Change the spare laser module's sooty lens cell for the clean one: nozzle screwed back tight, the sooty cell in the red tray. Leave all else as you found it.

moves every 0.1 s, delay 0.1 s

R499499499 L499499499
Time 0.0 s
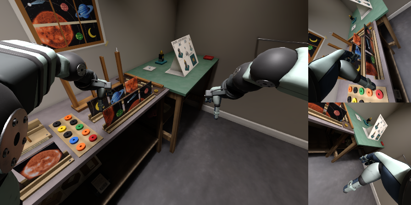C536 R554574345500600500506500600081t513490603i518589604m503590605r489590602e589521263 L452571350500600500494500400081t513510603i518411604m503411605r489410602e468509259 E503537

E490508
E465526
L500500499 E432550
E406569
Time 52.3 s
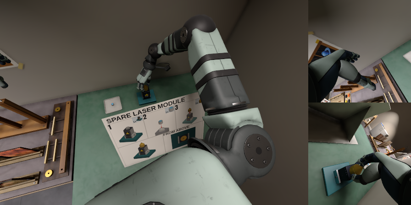C560 R486641359500600499420499439026t512519604i521559605m505557605r492536547e532544333 L396563313500600499548499412081t513510603i518411604m503411605r489410602e454500239 E471560

R501499498500557499500t500498500i500503500m500503500e518472491
R500500498500556499500t500495500i500504500m500506500r500499502
R500499498501556499500t500496500r500498505
R500499498501555499500m500503500r500498506
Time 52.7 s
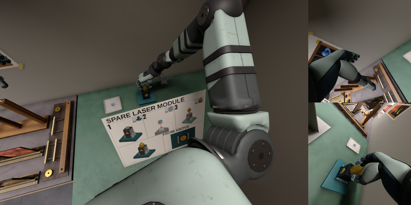C560 R486641359500600499402500520033t513516604i521562605m505562605r492536548e536533329 L396563313500600500548500412081t513510603i518411604m503411605r489410602e453500239 E471560

R500499499501554499500i499501500
R500499499501551499500r500500503
R500499499501547499500r500500502
R499499499501546499500r500500502
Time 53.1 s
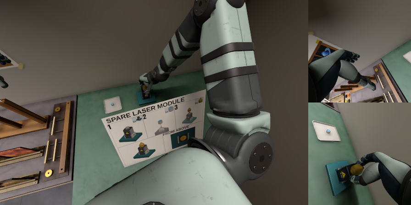C560 R486640358500600499444501583036t513515604i520563605m505564605r492534554e524528323 L396563313500600500548499412081t513510603i518411604m503411605r489410602e453500239 E471560

R499499499501546499500
R499500500501547499500
R500500500501551499500
R500500499501555499500
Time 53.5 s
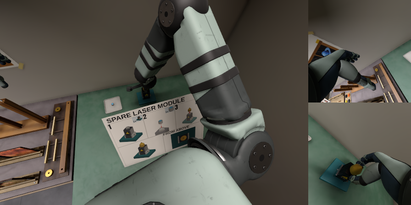C560 R487640359499600500509500600036t513515604i520563605m505564605r492534555e507531317 L396563313500600500548499412081t513510603i518411604m503411605r489410602e454500239 E471560

R500500499501557499500
R500500499500558499500
R500500498500557499500
R499500498500552499500
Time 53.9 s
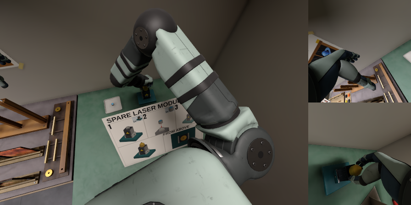C560 R487640359500600501581500559036t513515604i520563605m505564605r492534555e497543316 L396563313500600500548500412081t513510603i518411604m503411605r489410602e454500239 E471560

R500500498500532500500
R501500498500512500500
hold
hold
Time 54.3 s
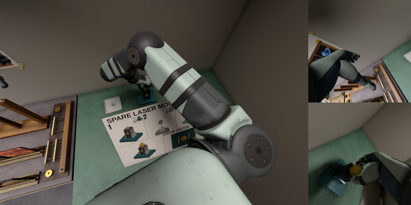C560 R487640358501600500597499522036t513515604i520563605m505564605r492534555e494550316 L396563313500600500548499412081t513510603i518411604m503411605r489410602e454500239 E471560

Rt500502500i500499500m500499500
Rt500505500i500496500m500496500
Rt500505500
Rt500505500i500496500m500496500
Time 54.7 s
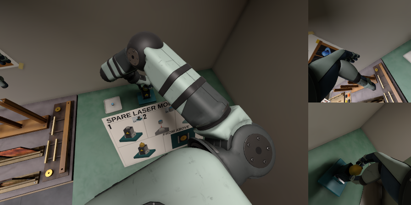C560 R486640358501600500597499523031t513518605i520561605m505562605r492534555e494550316 L396563313500600500548499412081t513510603i518411604m503411605r489410602e454500239 E471560

R501499499t500499500i500496500m500496500
Rt500499500i500496500m500496500
Ri500501500m500496500
Ri500501500m500496500
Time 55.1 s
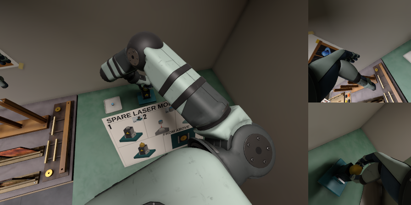C560 R486640358501600500597499523027t513518605i520559605m505556605r492534555e494550316 L396563313500600500548499412081t513510603i518411604m503411605r489410602e454500239 E471560

Rm500496500
Rt500505499i500497499m500499499
Rt501509498i500495499m500497498r500500498
hold
R501499499500496501500t501509499m500496499r500500497
R501499500500476501500t501510498i499495499m500495499
R501500500500454500500t500511498r500500498
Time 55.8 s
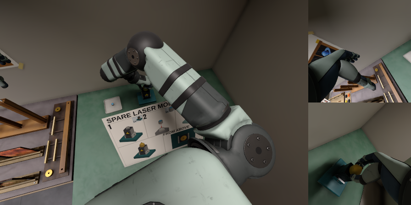C560 R486640358500600500596500529024t513520604i520558605m505555605r492534553e496546316 L396563313500600500548499412081t513510603i518411604m503411605r489410602e454500239 E471560

R501499500500444501500m500495498r500500498
R501499500499443501500t501512497i499495499m500495498r500500498
R500500500499443501500t501513497i499493499m500494498r500500498e526476505
R500500500500443501500t501514496i499492498m500493497r500500498
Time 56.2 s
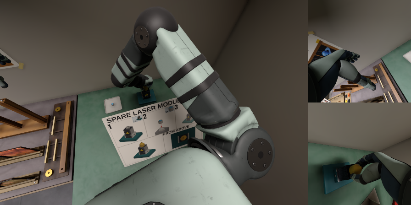C560 R486640359501600500544500590023t513521604i520558605m505555605r492534551e504533316 L396563313500600500548500412081t513510603i518411604m503411605r489410602e453500239 E471560

R499500499500448502500t500515496i499491498r500500498
R499499498500451501500r500501498
R499499498499454501500
R499499498499454501500
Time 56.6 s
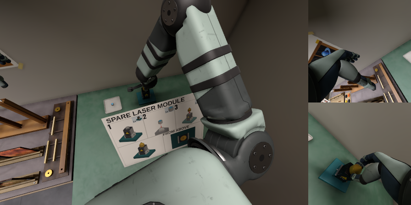C560 R486640359500600500469500595022t512522604i520558605m505556605r492535548e521528322 L396563313500600499548499412081t513510603i518411604m503411605r489410602e453500239 E471560

R499499498499453501500
R498499498500448501500t502514496r499501499
R498499498500444501500
R498499498500442501500
